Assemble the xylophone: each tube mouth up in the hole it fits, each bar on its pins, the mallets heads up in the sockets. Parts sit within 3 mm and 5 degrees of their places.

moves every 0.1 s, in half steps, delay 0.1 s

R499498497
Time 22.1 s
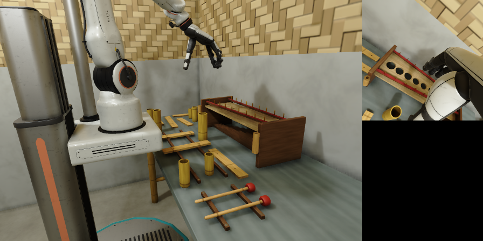C517 R525510520500600500596500528136t521485675i530648677m506649678r482650673l460647646e434425424

B499503500
B497512500
R500500500 B495524500
B493537500
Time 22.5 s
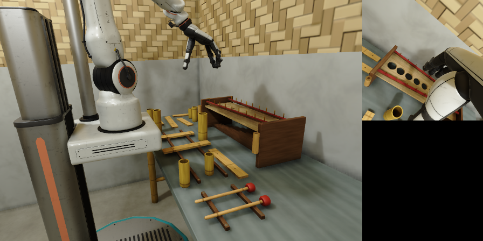C517 R523510523500600500596500528136t521485675i530648677m506649678r482650673l460647646e431425428

B490547500
B488554499
B488558499
B487562500
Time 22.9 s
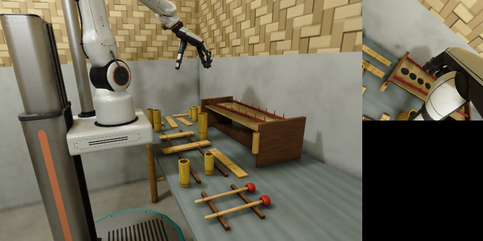C517 R512510544500600500596500528136t521485675i530648677m506649678r482650673l460647646e421425449

B487564500
B487561499
B488556499
B489550500
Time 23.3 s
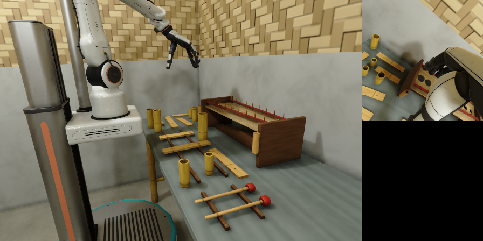C517 R499510568500600500596500528136t521485675i530648677m506649678r482650673l460647646e408425473

B491542500
B493531500
B496520500
B498509500
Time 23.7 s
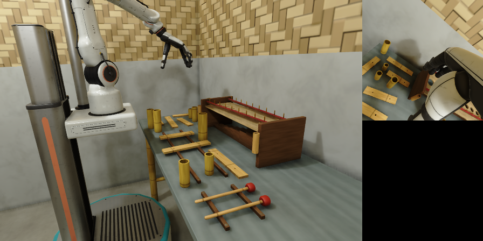C517 R492510581500600499596500528136t521485675i530648677m506649678r482650673l460647646e401425485

hold
hold
hold
hold
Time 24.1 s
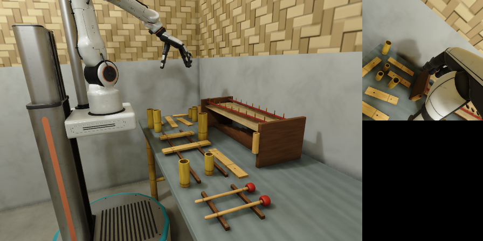C517 R492510581500600500596500528136t521485675i530648677m506649678r482650673l460647646e400425486

hold
hold
hold
R501508498e500508500
R499522497e500524500
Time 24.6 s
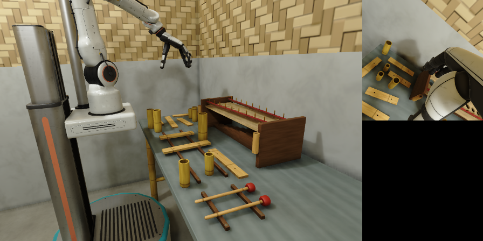C517 R492510581500600500596500528136t521484675i530648677m506649678r482650673l460647646e400425486

R499538497e500538500
R499548497e500542500
R501550498e501542503
R501546498e502542501
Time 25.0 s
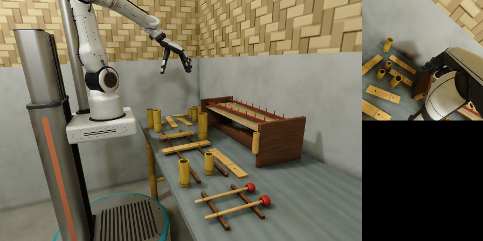C517 R492520581500600500596500528136t521484675i530648677m506649678r482650673l460647646e401433486

R501542498e500542500
R499540497e500542500
R499536497e500540500
R499536497e500540500
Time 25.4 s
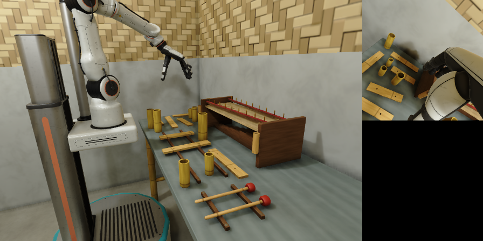C517 R492530581500600500596500528136t521484675i530648677m506649678r482650673l460647646e401442486

R501534498e500540500
R501524498e499538497
hold
hold
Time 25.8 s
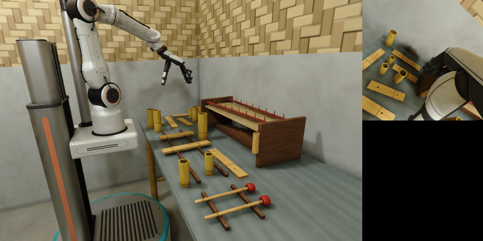C517 R492535581500600500596500528136t521484675i530648677m506649678r482650673l460647646e400450486

hold
hold
hold
hold
Ri498500500m500486500r500495501
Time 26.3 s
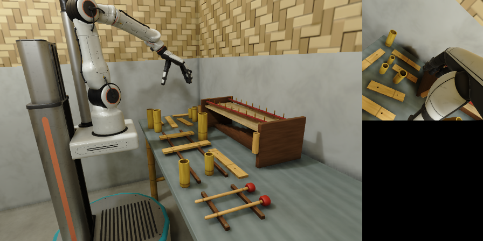C517 R492535581500600500596500528136t521484675i530648677m506649678r482650673l460647646e400449486

Ri495500500m500451489r500467498l502482507
Ri493500499m502423457r502420471l506440504
Ri494500499m503435436r503419436l510413471
Rm503468449r502452429l507435435
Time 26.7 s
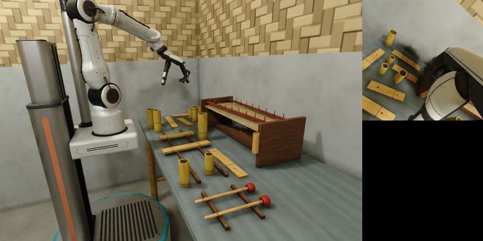C517 R492535581500600500596500528103t521484675i523648676m507569634r484568640l467581646e400449486

Rr501489455l503474442
Rm500498491r501500484l500499474
Rm500500494r501501496l501500495
Rr501500498l501500497
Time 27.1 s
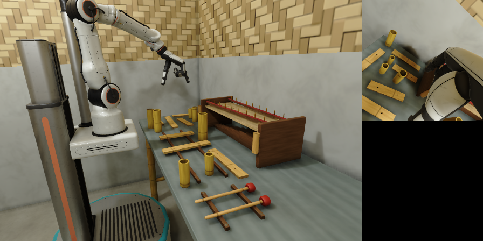C517 R492535581500600500596500528099t521484675i522648676m508561607r486557595l469554590e400449486

hold
Rr500500499l501500497
Rl501501498
hold
Rl500501499
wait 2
R506502487500504500500t500501500i500495501
R513506471500508500500t500506501i500486502
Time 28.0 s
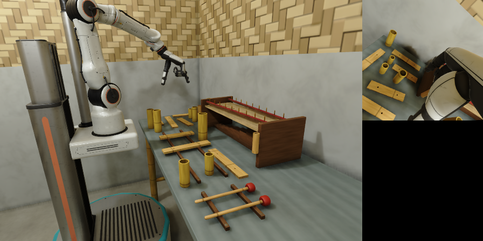C517 R492535581500600500596500527099t521484675i522648676m508562606r486557594l470555585e400449486

R521512452500514500500t500511502i500482502
R528516436500520500500t500515501i500485501
R537520422500526500500t500513500i500488500
R541522411498528499500t500510500i500489500
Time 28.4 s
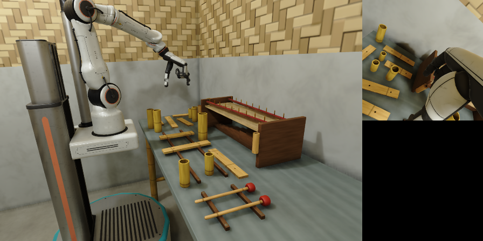C517 R497538570500600500599500515074t522499677i522627678m508562606r486557594l470555585e397450484

R547524405499530497500t500510500i500489500
R547526405499530497500t500511500i500488500
R545526404498532499500t500510500i500495500
R545526404496534498500t500510500i500496500
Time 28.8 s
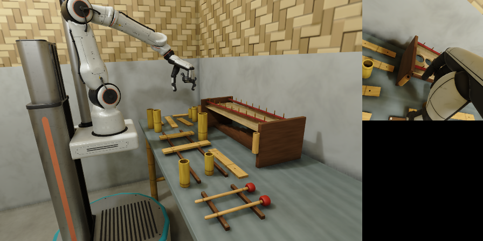C517 R506543550500600501600501493054t522512677i522613678m508562606r486557594l470555585e395450485

R546528407496536498500t500499500
R544530410496540498500t500507500i500488499m501500498r500500498l500500498
R537526420496540498500t500501500i500499500m501500500r499500500l500500499
R533524431496538498500t500505500r500500501
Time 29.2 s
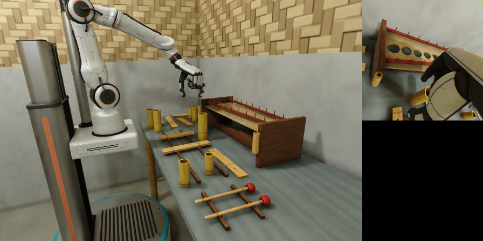C517 R516549530499600501594501466043t522519677i522605678m509562605r486557593l470555584e399449490

R528524442496526498500t500503499m500500501l500500501
R524526450t500503500
R523532449
R522540451
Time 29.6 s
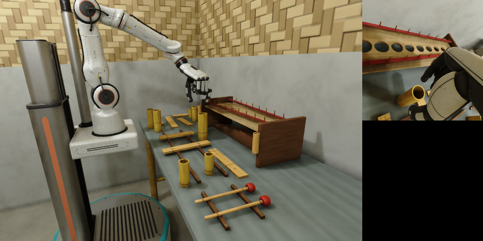C517 R522555518499600501588501453042t522523677i522610678m509562606r486557594l469555585e403449493

R515538467
R509528484
R502514495
R499504497499502497500
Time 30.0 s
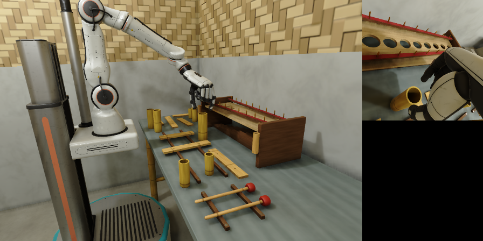C517 R525562512499600500588501453042t522523677i522610678m509562606r486557594l469555585e407449494

hold
hold
R498508499t500504500i500497500
R498518499t500505499i500496499m500500499r500500499l501500499
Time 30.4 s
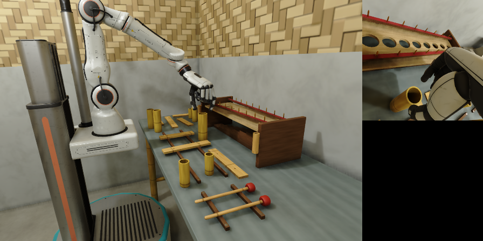C517 R524562512501600500588499452042t522523677i522610678m509562606r486557594l469555585e407449494

R497524501t500512498i501488498m500500496r500500497l501501497
R498524499t500503500i500497500m499500500r499500500l501500500
R498522499t499497501i499503501m500500501r500500501l500500501
R498520499m500500502
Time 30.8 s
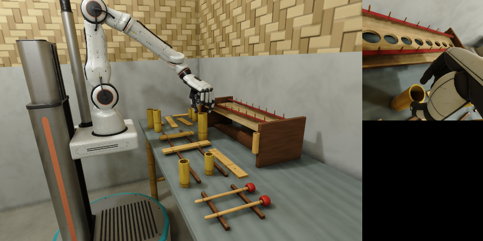C517 R524568512500600500588500452030t522531676i522603677m509562604r486557593l470556584e410449495

R500510500
hold
hold
Rt500505500i500497500
Rt500507500i500491500
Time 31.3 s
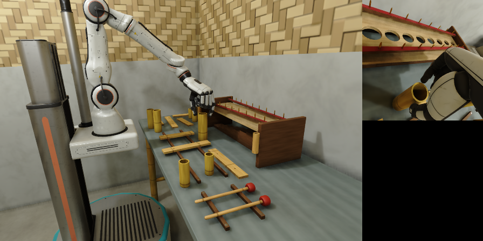C517 R524570512500600500588500452036t521527677i521607678m509562605r486557594l470556584e411449496

Rt500507500i500489500
Rt500506500i500494500
Rt501505499i501496499
Rt502515497i502487497m500500497r500500497l500500497
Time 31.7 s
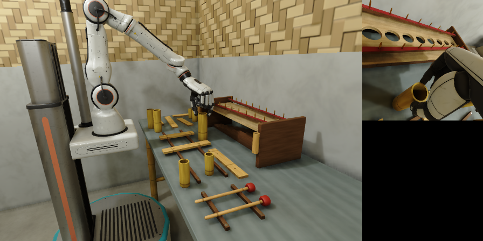C517 R524570512501600500588499452027t521532677i521600679m509562605r486557594l470556584e411449496

Rt502523494i503478494m500499495r500500496l501500496
Rt502525493i503475493m500500495r500500496l501501496
Rt502525493i503474493m500500495r500500496l501501496
Rm500500496r499500496
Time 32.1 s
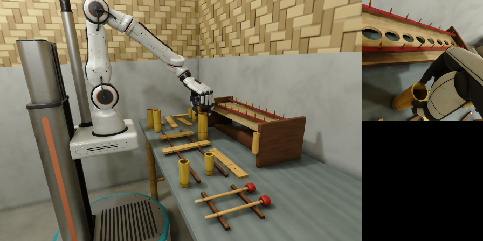C517 R524570512500600500588500452024t521535676i522599678m509561600r486557589l470556580e411449496

Rm500500496r499500496l501501497
Rm500500496r500501496l500501497
Rm500500496r500501496l500501497
Rm500500496r500501496l500501497
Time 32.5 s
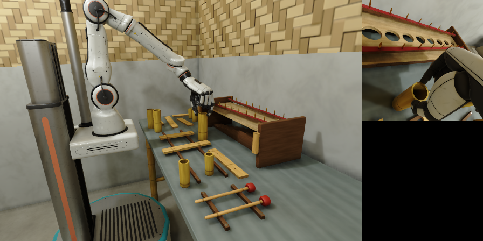C517 R524570512500600500588500452024t521535676i522599678m509562594r486558584l470558576e411449496

hold
R499498497m500501497r500502498l500501498
hold
R499498497m500502498r499502498l500501499
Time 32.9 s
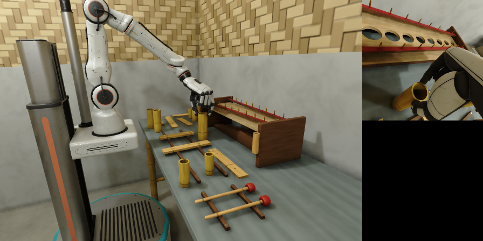C517 R524570512500600500588499452025t521535676i522599678m509562590r486559581l469559573e411449496

hold
hold
R498484499
R500466500
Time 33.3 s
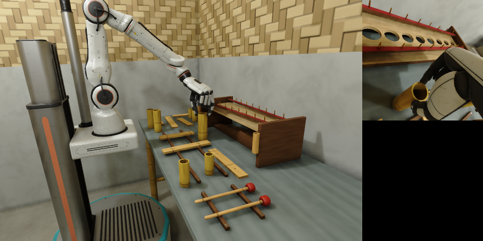C517 R524569512500600500588500452026t521535676i522599678m509564589r485560580l469560572e410449495

R500442500
R500426500
R501406503
R504398506
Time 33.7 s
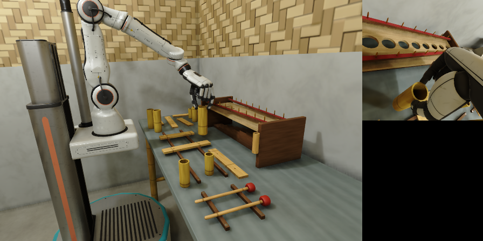C517 R524556512501600500588499452026t521535676i522599678m509564589r485560580l469560572e402449493

R510390513
R513390519
R519396526
R526402535499496502500
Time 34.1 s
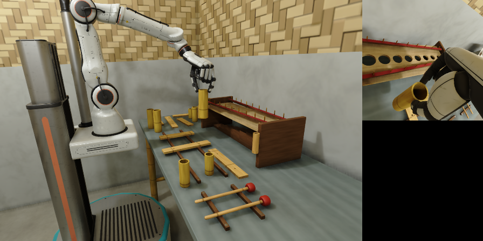C517 R527533515501600500588499452026t521535676i522599678m509564589r485560579l469560572e400449492

R535412548499486502500
R545424561500476500500
R555448573500472500500
R561470584502470501500
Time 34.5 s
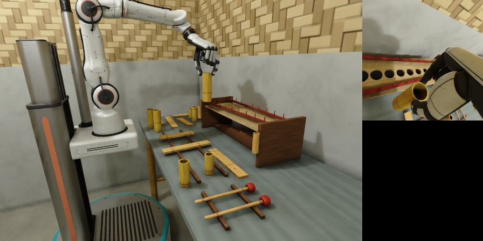C517 R535515526501600499593499463026t521535676i522599678m509564589r485560579l469560572e409449495

R564492587503470499500
R564504587503470499500
R561518584503470499500
R559530579503474497500
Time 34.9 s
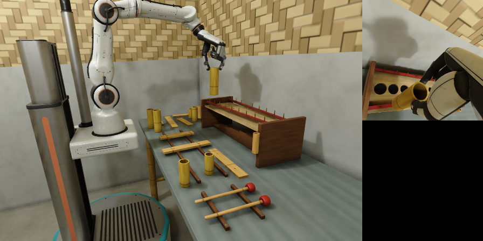C517 R548514545499600498599501484026t521535676i522599678m509564589r485560579l469560572e424451503

R548544560503484497500
R532552542
R516546523
R505534509
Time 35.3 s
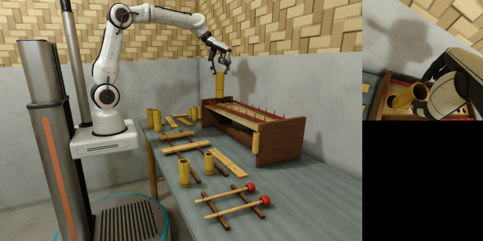C517 R558523557499600499600501494026t521535676i522599678m509564589r485560579l469560572e433454508

R500518500
hold
R499500497501500498500
hold
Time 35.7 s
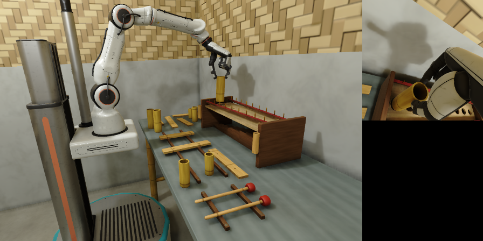C517 R558527558500600500600500494026t521535676i522599678m509564589r485560579l469560572e433454508

R499500497
R499508497502500496500
R500520496
R500522496
